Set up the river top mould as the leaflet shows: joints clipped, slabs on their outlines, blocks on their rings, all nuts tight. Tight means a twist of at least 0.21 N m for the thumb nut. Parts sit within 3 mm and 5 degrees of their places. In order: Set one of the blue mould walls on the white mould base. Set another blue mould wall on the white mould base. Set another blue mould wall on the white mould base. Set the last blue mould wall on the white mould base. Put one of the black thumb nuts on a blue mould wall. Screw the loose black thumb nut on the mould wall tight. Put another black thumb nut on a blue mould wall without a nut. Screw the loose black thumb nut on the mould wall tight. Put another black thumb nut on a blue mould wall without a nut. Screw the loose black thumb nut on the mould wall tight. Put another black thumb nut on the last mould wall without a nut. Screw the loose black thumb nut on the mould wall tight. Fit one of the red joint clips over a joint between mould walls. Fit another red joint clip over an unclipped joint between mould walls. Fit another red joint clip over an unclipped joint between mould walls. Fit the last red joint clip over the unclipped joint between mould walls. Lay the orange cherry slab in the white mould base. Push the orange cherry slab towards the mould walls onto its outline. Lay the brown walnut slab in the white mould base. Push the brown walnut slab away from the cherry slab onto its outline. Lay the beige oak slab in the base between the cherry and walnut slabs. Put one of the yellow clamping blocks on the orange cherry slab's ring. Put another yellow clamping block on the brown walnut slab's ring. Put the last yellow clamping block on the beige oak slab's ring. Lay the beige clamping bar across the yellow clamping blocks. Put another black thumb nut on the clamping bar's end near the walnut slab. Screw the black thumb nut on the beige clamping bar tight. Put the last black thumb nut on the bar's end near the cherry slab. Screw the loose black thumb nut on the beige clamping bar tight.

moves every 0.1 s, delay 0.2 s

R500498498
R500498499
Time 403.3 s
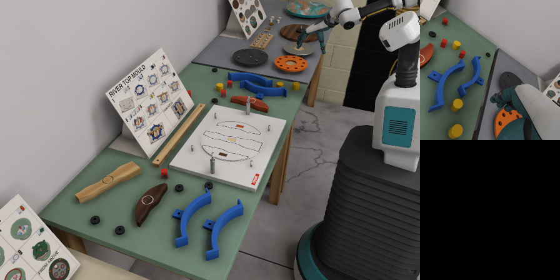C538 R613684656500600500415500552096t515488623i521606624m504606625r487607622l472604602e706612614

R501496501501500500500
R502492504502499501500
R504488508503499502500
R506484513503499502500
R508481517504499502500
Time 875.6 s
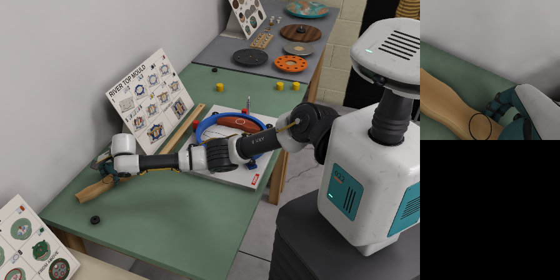C538 R408734501500600500428500569038t515519624i524571626m506572625r490541566l478539559e507687474

R502491500t502525493i499486497m499486496r500500497l501500498
R502479500l500500498
R501463500r500500497l500500498
R501449500i498487497r500500497l500500498
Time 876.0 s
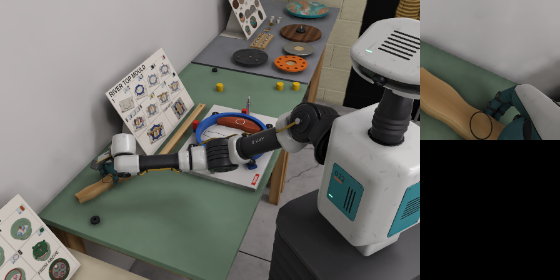C538 R408733501500600500427500569036t515521624i524572625m506573625r490540562l479539556e507687475

R501442500
R502441500r500501497l500501498
R502449499
R501459499
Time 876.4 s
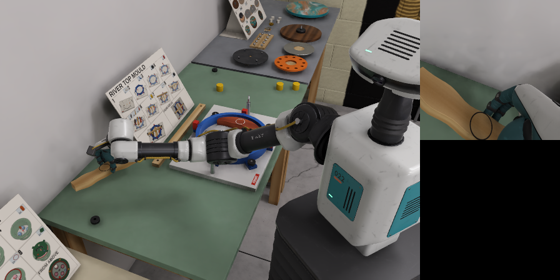C538 R408714501500600501428499569036t515521624i523572625m506572625r491540559l479539554e506681480

R501473499499499499500r499501499l500501499
R501485500
hold
R502497500r500501499l500501499
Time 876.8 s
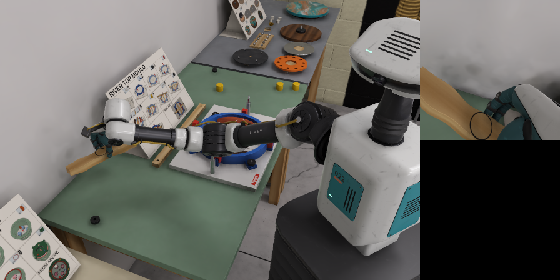C538 R407701501500600500427500568036t515521624i523572625m506572625r490542557l478541552e503677481

hold
B500500499
B499504492
B497510480
B496517465
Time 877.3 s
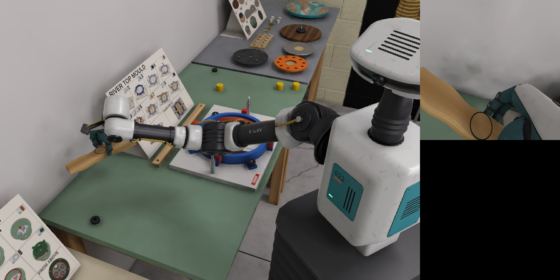C538 R408700501501600500427501569036t515521624i523572625m506572625r490542556l478542551e504677481

B494523451
B493529439
B493533432
B492535427
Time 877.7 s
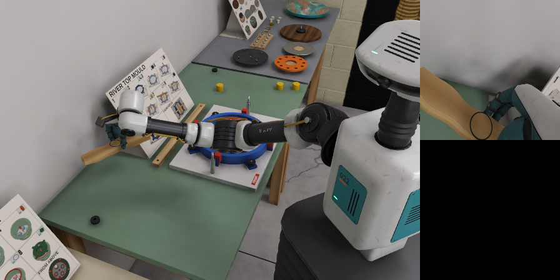C538 R426701515501600500436501576036t515521624i523572625m506572625r490542556l478542551e522677485

B492535426
B492535427
B493533431
B494529439
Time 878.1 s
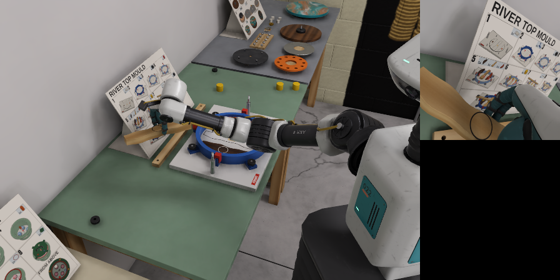C538 R463700534500600500453501588036t515521624i523572625m506572625r490542556l478542551e550677484

B495523450
B496517463
B497510478
hold
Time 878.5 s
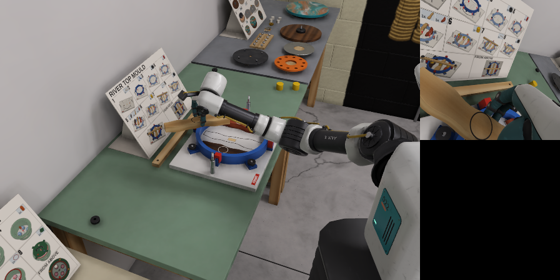C538 R496700544500600500470500595036t515521624i523572625m506572625r490542556l478542551e569677481

hold
hold
hold
hold
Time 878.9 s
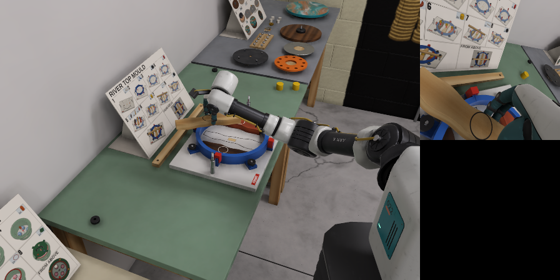C538 R498701546500600499471501596036t515521624i523572625m506572625r490542556l478542551e571677480

hold
hold
hold
hold
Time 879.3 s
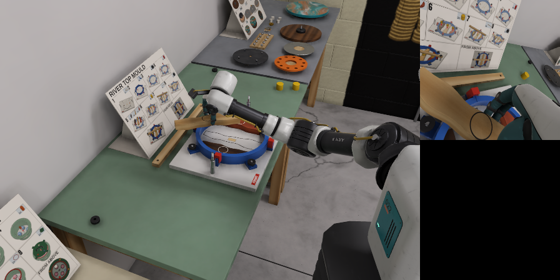C538 R498700545500600500471500596036t515521624i523572625m506572625r490542556l478542551e571677480

hold
hold
R510497501500507500500
R520497504500514500500
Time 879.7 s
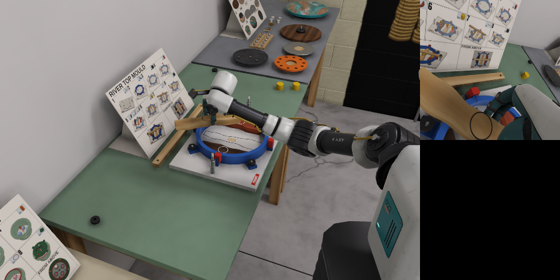C538 R498701545500600499471501596036t515521624i523572625m506572625r490542556l478542551e571677480

R532497509501523500500
R540498511501529499500
R544504513501532499500
R542512512500531499500
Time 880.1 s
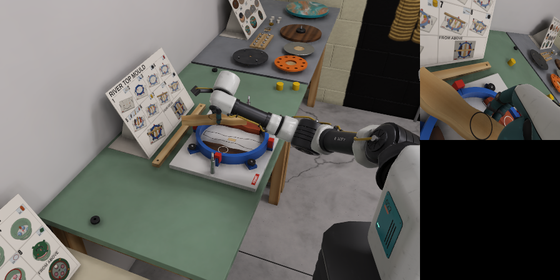C538 R511701549501600500503500600036t515521624i523572625m506572625r490542556l478542551e576676482

R534524509500525499500
R522532505500516500500
R512533501500508500500
R505525499
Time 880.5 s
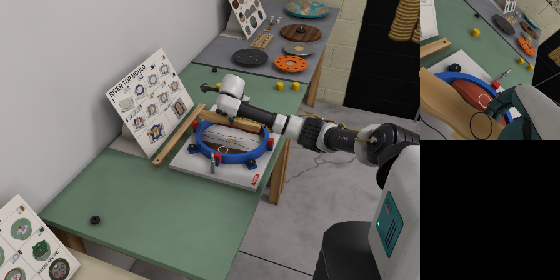C538 R522710553501600500532500595036t515521624i523572625m506572625r490542556l478542551e580677483

R501513498
hold
R501498499501500500500
R501497499
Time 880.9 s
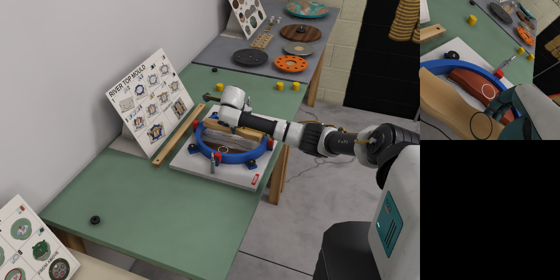C538 R522717553501600500534500594036t515521624i523572625m506572625r490542556l478542551e580680482

hold
hold
R501503499
R501509500
R501514499
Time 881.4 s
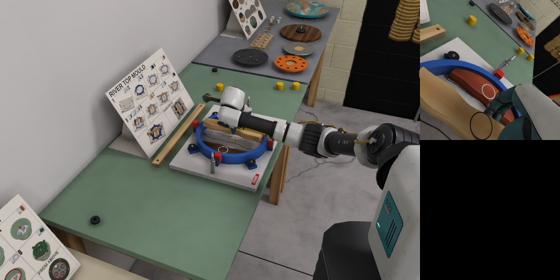C538 R522717553501600501534499594036t515521624i523572625m506572625r490542556l478542551e580680481

R501515499
R501515498
R502513498
R501509499
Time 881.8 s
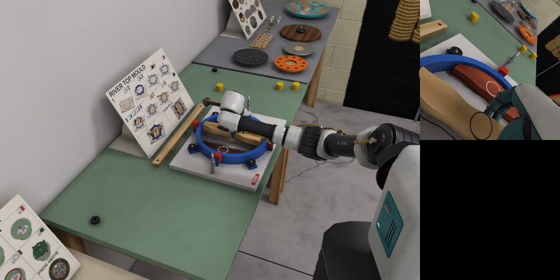C538 R522724553501600500534499594036t515521624i523572625m506572625r490542556l478542551e579683479

R501507499
hold
hold
hold
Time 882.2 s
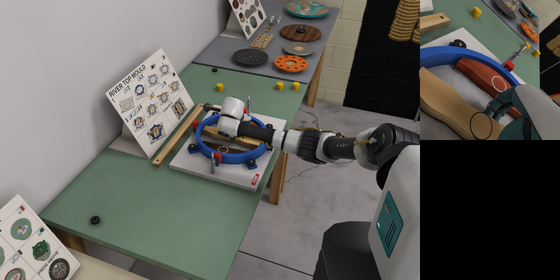C538 R522728553501600501534499594036t515521624i523572625m506572625r490542556l478542551e578684478

Rt500519496i499490498m500490497
Rt500507499i500497499m500497499
Rt500499500i500501500m500501500
R501496498t500497500i500503500m500503500
R501491498t500497500i500504500m500504500
R501485499499500500500
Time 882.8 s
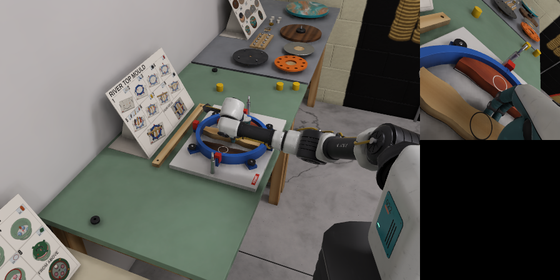C538 R522728553501600500534499594040t515519624i523574625m506574625r490542556l478542551e578684478

R501480499t500498500i500501500m500501500r500499502l500499501
R501478499499499501500t500499500r500499504l501498503
R501484499l501498506
Rr500499506l500499504
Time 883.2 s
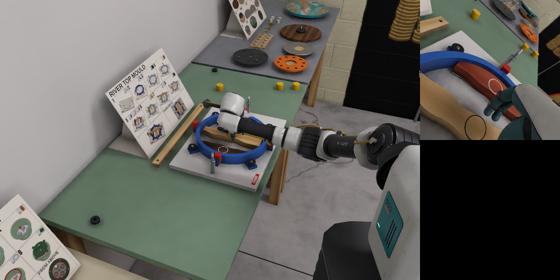C538 R522722553501600500534500594045t515517624i523576625m506577625r490542558l478541552e579681480

hold
Rt500501500r500499505l500500502
R501498498r500500502
Rr500500502
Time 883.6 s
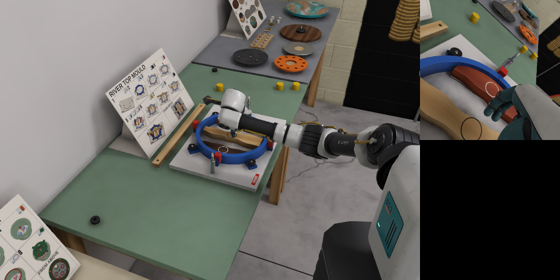C538 R523720553500600499533501594045t515516624i523576625m506577625r490540564l478540557e580681481

Rl501500501
R501490499t500499500i500502500m500501500
R501478499l500500501
R501463499501498500500i500501500
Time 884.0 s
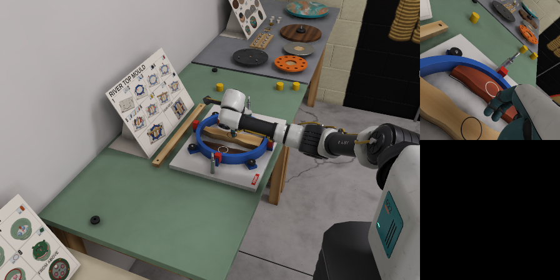C538 R523720553500600499533501594044t515517624i523576625m506577625r490540566l479540558e580681481

R501455499500494500500l500499501
R502460499500489500500
R502475499500485500500
R501490499500487500500
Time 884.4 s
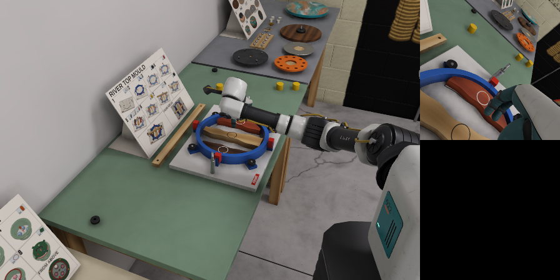C538 R523705553500600500526500597046t515516624i523577625m506578625r490540566l478539559e585674487

R501496499500492500500
hold
hold
hold
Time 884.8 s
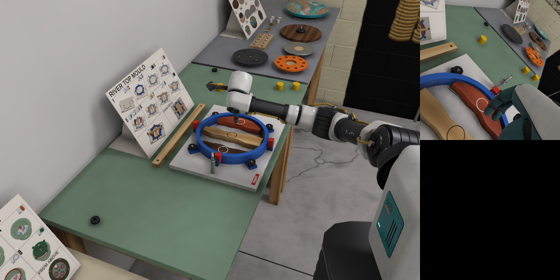C538 R523703553501600500514500599046t515516624i523577625m506578625r490540566l479539559e591669490

hold
B500498499
B499493497
B499488494
R501500501 B499483492
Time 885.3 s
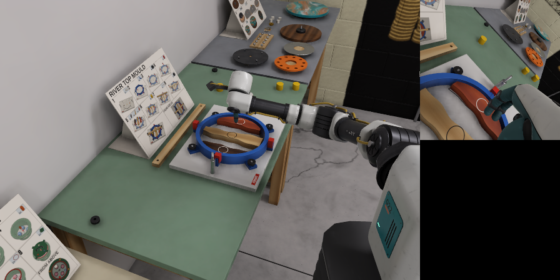C538 R523703554501600500514500599046t515516624i523577625m506578625r490540566l479539559e591669491

B498479490
B497475488
B497470485
B497467483
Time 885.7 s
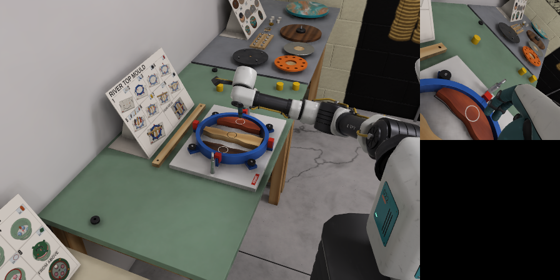C538 R530703565500600500517500598046t515516624i523577625m506578625r490540566l479539559e596670500

B496463481
B496460481
B496457480
B495455478
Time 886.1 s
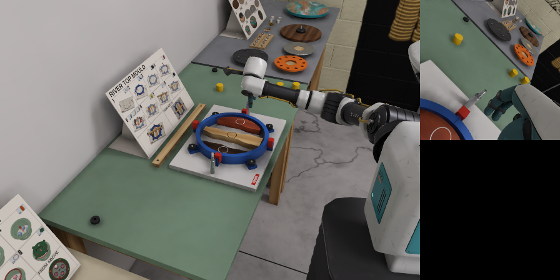C538 R543703584500600500523500597046t515516624i523577625m506578625r490540566l479539559e605670515

B495454477
B495452476
B495451476
B495452476
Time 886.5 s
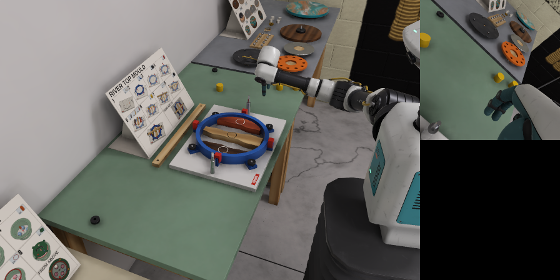C538 R563703610500600500530500595046t515516624i523577625m506578625r490540566l479539559e618670534

B495452476
B495452477
B495454478
B495456478
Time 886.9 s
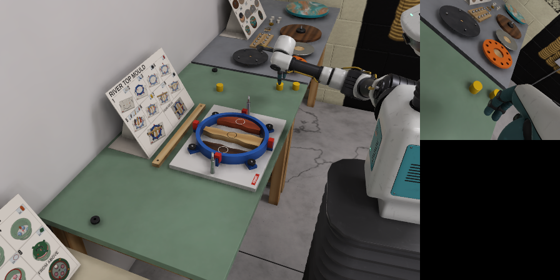C538 R581703630500600500536500593046t515516624i523577625m506578625r490540566l479539559e633670553

B496458479
B496460480
B496464482
B497467484
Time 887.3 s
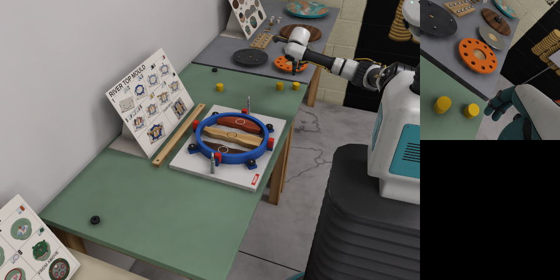C538 R600703649500600500541500591046t515516624i523577625m506578625r490540566l479539559e648670569

B498471486
B498475488
B498479490
B498484492
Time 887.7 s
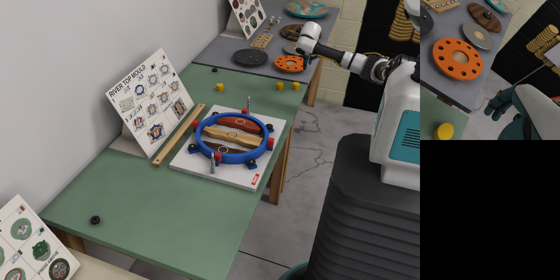C538 R614703661500600500545500589046t515516624i523577625m506578625r490540566l479539559e658670579

B499489494
B499494497
hold
hold
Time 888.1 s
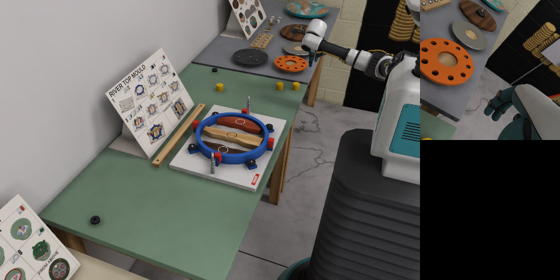C538 R620703666500600500547500588046t515516624i523577625m506578625r490540566l479539559e663670583

hold
hold
hold
R488499497500496500500
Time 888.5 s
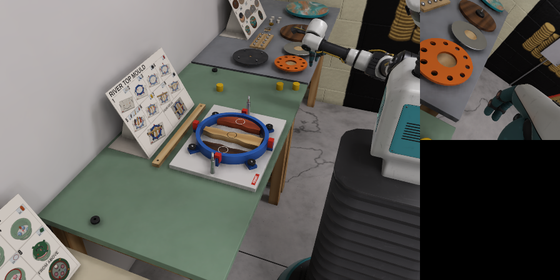C538 R620703666500600500547500588046t515516624i523577625m506578625r490540566l479539559e663670583

R474501495500491500500
R462511493500487500500
R460523494500486500500
R470538495500489501500
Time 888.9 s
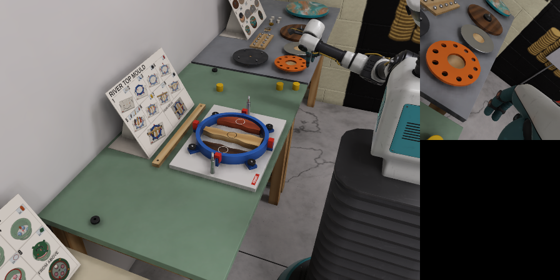C538 R612704665500600500538500592046t515516624i523577625m506578625r490540566l479539559e655675582

R485545497501494501500
R496542498
R500531498
R501516498500500500500
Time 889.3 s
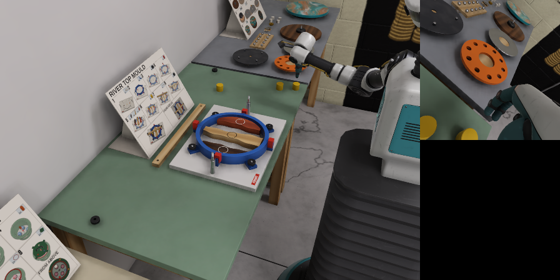C538 R604721664500600500528500596046t515516624i523577625m506578625r490540566l479539559e648684576

R501505498
hold
hold
hold
